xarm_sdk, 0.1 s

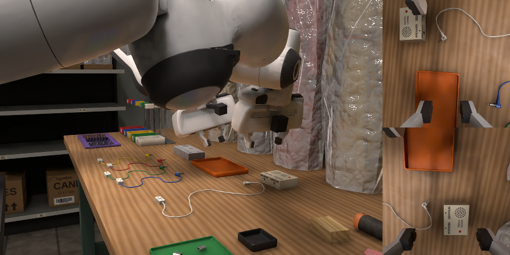R 782 -71 891, 1 22 -98, 100 -1 0, 80. L 704 55 880, 16 -37 -91, -98 1 -18, 36. Camera 207 -784 1063, 45 88 -15, 89 -45 0
right.set_servo_cartesian([782.1, -71.0, 891.3, 179.8, -12.6, 89.4])
right.set_gripper_position(848)
left.set_servo_cartesian([704.3, 55.3, 880.3, -169.0, -21.6, -94.4])
left.set_gripper_position(378)

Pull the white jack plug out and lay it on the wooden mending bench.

finish()
